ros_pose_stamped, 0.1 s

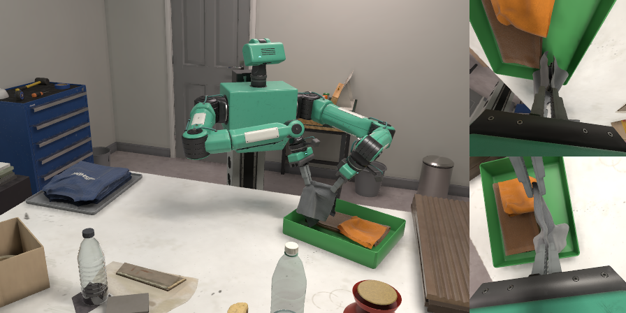R 548 56 1011, 31 23 -92, 60 -80 0, 3. L 636 127 1015, -40 -31 -86, 61 -79 0, 11. Base. Camera 1968 -614 1687, -90 24 -35, 25 97 2
right_pose: {position: {x: 0.5482, y: 0.0563, z: 1.0111}, orientation: {x: -0.929, y: -0.313, z: -0.186, w: 0.064}}
right_gripper: {position: 0.0035}
left_pose: {position: {x: 0.6364, y: 0.1274, z: 1.0149}, orientation: {x: 0.914, y: 0.309, z: -0.249, w: 0.085}}
left_gripper: {position: 0.0113}
base: {forward: 0.0000, left: 0.0000, turn_left: 0.000}

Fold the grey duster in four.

right_pose: {position: {x: 0.5482, y: 0.0568, z: 1.0052}, orientation: {x: -0.929, y: -0.312, z: -0.186, w: 0.063}}
right_gripper: {position: 0.0000}
left_pose: {position: {x: 0.6366, y: 0.1278, z: 1.0084}, orientation: {x: 0.914, y: 0.310, z: -0.249, w: 0.085}}
left_gripper: {position: 0.0059}
